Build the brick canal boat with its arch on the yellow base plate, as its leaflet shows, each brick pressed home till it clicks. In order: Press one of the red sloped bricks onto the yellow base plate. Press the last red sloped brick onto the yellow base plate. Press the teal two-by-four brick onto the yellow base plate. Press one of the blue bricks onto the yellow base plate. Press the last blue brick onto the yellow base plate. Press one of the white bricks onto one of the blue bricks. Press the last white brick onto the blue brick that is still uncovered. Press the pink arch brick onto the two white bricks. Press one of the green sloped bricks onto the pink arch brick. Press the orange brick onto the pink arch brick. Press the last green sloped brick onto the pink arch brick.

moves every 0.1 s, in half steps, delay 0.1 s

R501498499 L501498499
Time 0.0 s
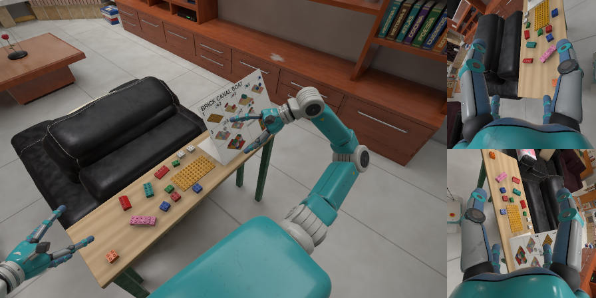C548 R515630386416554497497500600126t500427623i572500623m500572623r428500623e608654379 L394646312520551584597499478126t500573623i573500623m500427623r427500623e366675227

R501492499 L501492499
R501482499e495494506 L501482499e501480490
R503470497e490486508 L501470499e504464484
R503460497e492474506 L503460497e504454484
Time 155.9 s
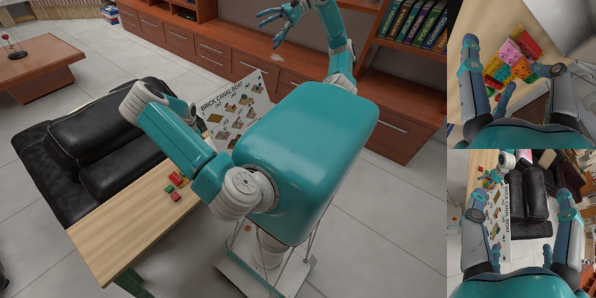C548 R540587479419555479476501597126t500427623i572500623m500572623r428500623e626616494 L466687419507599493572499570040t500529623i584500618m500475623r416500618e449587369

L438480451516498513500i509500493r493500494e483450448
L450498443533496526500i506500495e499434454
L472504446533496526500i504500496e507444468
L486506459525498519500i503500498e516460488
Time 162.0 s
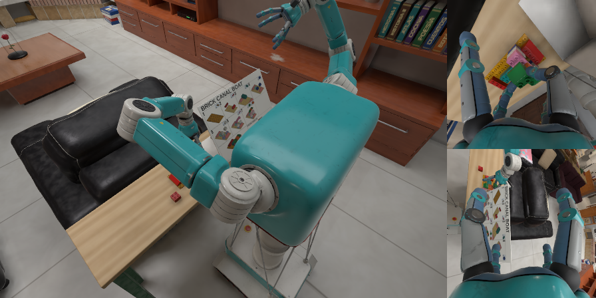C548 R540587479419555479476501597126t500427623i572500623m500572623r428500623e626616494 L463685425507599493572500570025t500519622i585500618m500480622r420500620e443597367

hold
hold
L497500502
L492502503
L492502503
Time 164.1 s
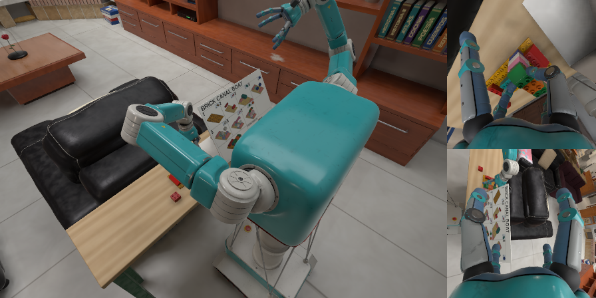C548 R540587479419555479476501597126t500427623i572500623m500572623r428500623e626616494 L462693426507599493572500570025t500519622i585500618m500480622r420500620e444603368

L499516498
L499514498
hold
L499506498
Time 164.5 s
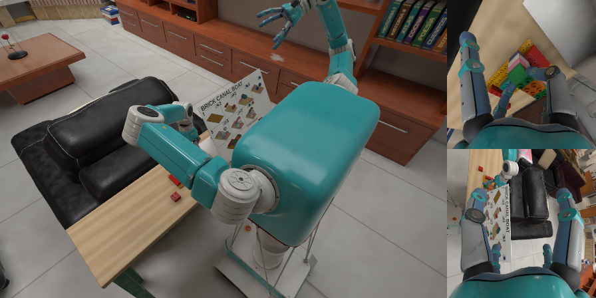C548 R541587478419555479476500597126t500427623i572500623m500572623r428500623e626616494 L462694426507599493572500570025t500518622i585500618m500480622r420500620e444604368

L499498498
hold
hold
hold
L502498499t500487494m500519491r498500499
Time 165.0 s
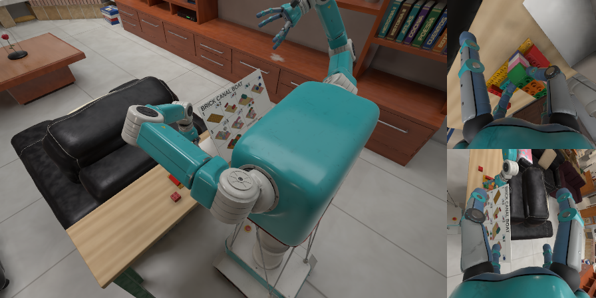C548 R541587479419555479476501597126t500427623i572500623m500572623r428500623e626616494 L462694426507599493572500570025t500519622i585500618m500480622r420500620e444603368

L502496499t500499500m500501500r499500500
L500492497t500502500m500499500
L500486497t500503500m500498500
L502468499t500503499m500497499
L499450496501500502500t500508500i503500498m500492500r496500497
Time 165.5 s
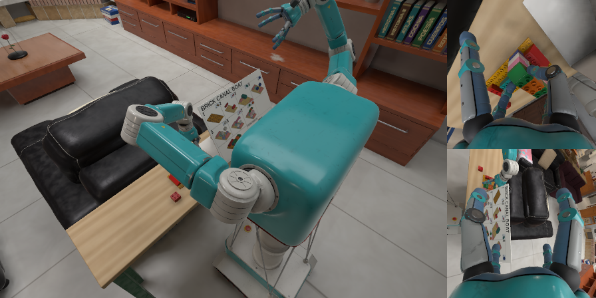C548 R540587479419555479476501597126t500427623i572500623m500572623r428500623e626616494 L462693426507599493572500570030t500522623i585500618m500478623r419500620e443603368

L490446475518500512500t500516500i506500495m500484500r491500494
L478450452536498523500t500517501i508500493m500483501r489500492
L471460435542498529500r489500492
L470470426541500527500t500506500r495500496e487420423
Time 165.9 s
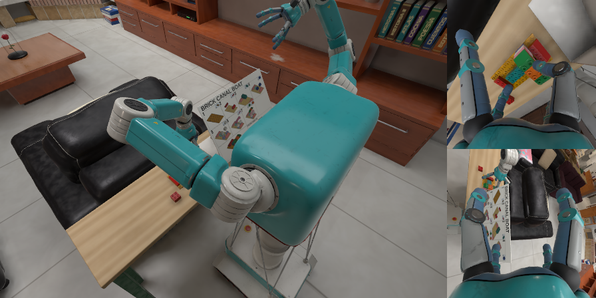C548 R540587479419555479476501597126t500427623i572500623m500572623r428500623e626616494 L459683421498600506572497570056t500535623i588500615m500465623r412500615e440590359

L469474419524500517500e492436427
L466474417503500508500r497500497e492456430
L463478423495498506500i504500497m500499500r497500497
L467482433496498505500r497500497
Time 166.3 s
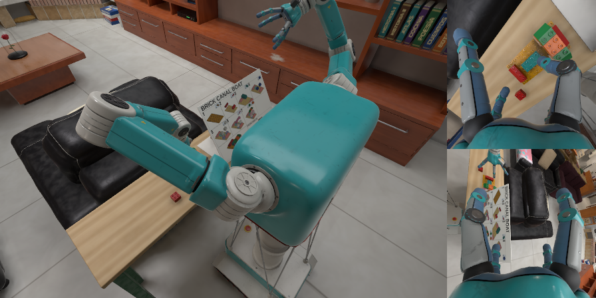C548 R540587479419555479476501597126t500427623i572500623m500572623r428500623e626616494 L451677405485596525572494569069t500541623i589500615m500459623r407500611e437576342

L477486447499500506500i504500497
L485488464502500506500i503500497
L492492481502500503500i503500497
Li503500497
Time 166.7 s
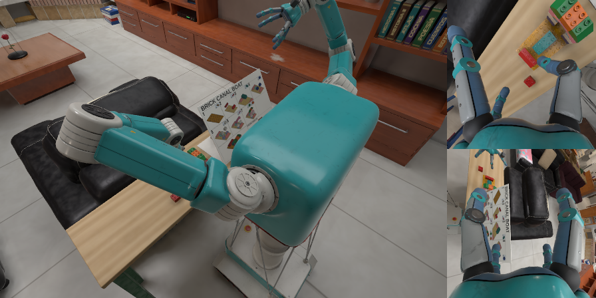C548 R540587479419555479476501597126t500427623i572500623m500572623r428500623e626616494 L446674393481595524572497569069t500541623i593500612m500459623r404500609e435574331

hold
Li503500497
hold
hold
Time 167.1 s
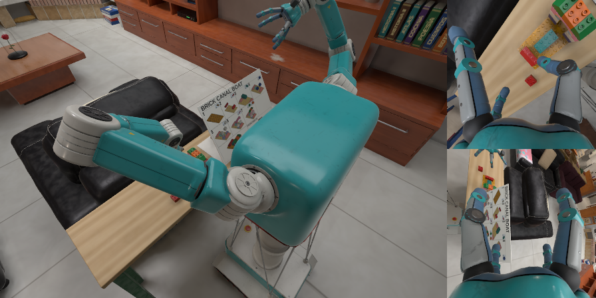C548 R540587479419555479476501597126t500427623i572500623m500572623r428500623e626616494 L445674393481595524572497569069t500541623i592500612m500459623r404500608e435574330

hold
hold
hold
hold
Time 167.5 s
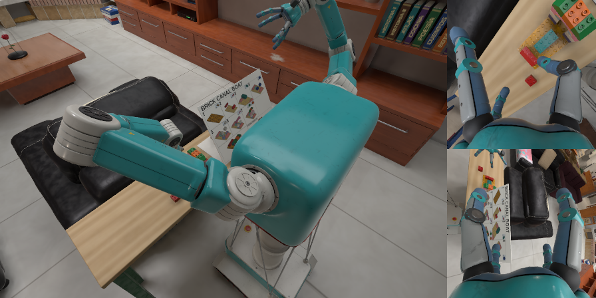C548 R540587479419555479476501597126t500427623i572500623m500572623r428500623e626616494 L445674393481595524572497569069t500541623i591500613m500459623r404500608e435574330

done
